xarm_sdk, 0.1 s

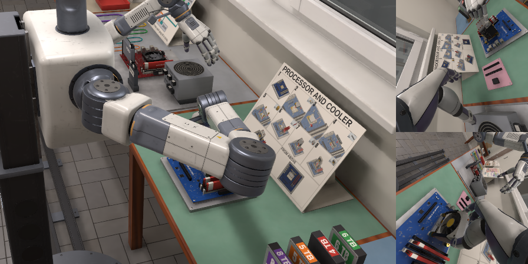R 413 -72 142, 34 0 -94, -1 100 -1, 50, tips 15 6 125, 15 96 126, 6 45 63, -10 43 56, -22 42 51. L 519 270 242, 32 12 -94, -34 94 0, 96, tips 15 12 123, 21 -106 124, 4 -107 125, -12 -107 122, -27 -103 103. Camera -166 -1168 1008, 37 74 -56, 92 -39 8
right.set_servo_cartesian([413.4, -72.1, 142.3, -179.4, 20.2, -179.0])
right.set_gripper_position(442)
right.move_thumb(15.4, 5.5, 125.0)
right.move_index(14.8, 96.3, 126.3)
right.move_middle(6.4, 44.6, 62.8)
right.move_ring(-10.1, 43.3, 55.7)
right.move_little(-22.0, 42.0, 50.5)
left.set_servo_cartesian([518.7, 270.2, 242.3, -180.0, 19.9, -159.9])
left.set_gripper_position(850)
left.move_thumb(14.9, 12.3, 122.9)
left.move_index(20.9, -105.5, 124.0)
left.move_middle(4.2, -106.6, 125.2)
left.move_ring(-12.3, -106.7, 121.8)
left.move_little(-27.4, -102.8, 103.0)

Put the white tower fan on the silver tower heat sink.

right.set_servo_cartesian([413.7, -72.0, 135.9, -179.4, 20.3, -179.0])
right.set_gripper_position(308)
right.move_thumb(16.7, 26.4, 123.9)
right.move_index(15.1, 80.1, 128.5)
right.move_middle(6.5, 44.6, 62.7)
right.move_ring(-10.2, 43.5, 55.6)
right.move_little(-21.6, 42.0, 50.4)
left.set_servo_cartesian([518.8, 270.3, 242.7, -180.0, 19.9, -159.9])
left.move_thumb(15.0, 12.8, 122.7)
left.move_index(20.8, -105.6, 123.9)
left.move_middle(4.3, -106.6, 125.1)
left.move_ring(-12.5, -106.3, 121.7)
left.move_little(-28.2, -104.4, 102.1)
